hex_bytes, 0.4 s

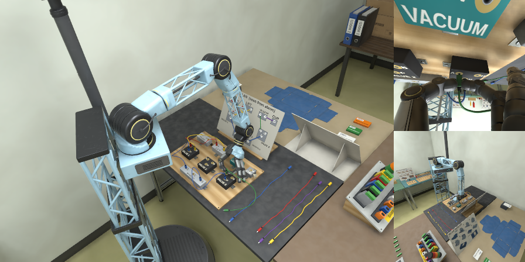R 27 1327 1126, -45 74 -51, 75 0 -66, 6, tips 0 -16 157, 30 110 169, 0 13 159, -30 109 168. Camera 1393, -7 66 75, 99 11 0

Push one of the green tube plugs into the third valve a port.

8397FA849800800800FFF8008008008007B182980080080080078D842
